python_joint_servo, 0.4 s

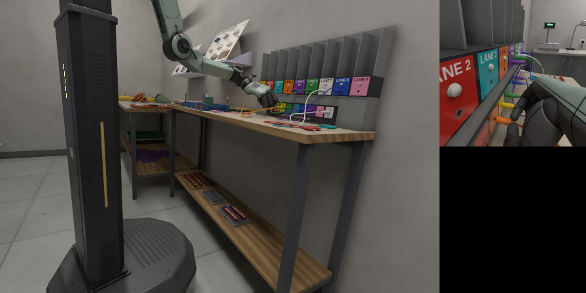R joints 5 14 72 -56 -71 125, 640 -224 898, 50 -30 -81, -31 -94 15, 0, tips 21 42 129, 25 65 131, 8 54 76, -13 51 68. Torso joints 791. Base. Camera -310 -827 934, 69 69 -23, 72 -69 7
arm.servo_j([0.080, 0.239, 1.249, -0.973, -1.243, 2.189])
arm.gripper.move(0.000)
arm.move_thumb(0.021, 0.042, 0.129)
arm.move_index(0.025, 0.065, 0.131)
arm.move_middle(0.008, 0.054, 0.076)
arm.move_ring(-0.013, 0.051, 0.068)
torso.move(0.791)
base.move(0.000, 0.000, 0.000)

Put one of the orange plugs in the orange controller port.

arm.servo_j([0.082, 0.264, 1.218, -0.974, -1.237, 2.193])
arm.move_thumb(0.026, 0.063, 0.118)
arm.move_index(0.029, 0.046, 0.119)
arm.move_ring(-0.013, 0.051, 0.069)
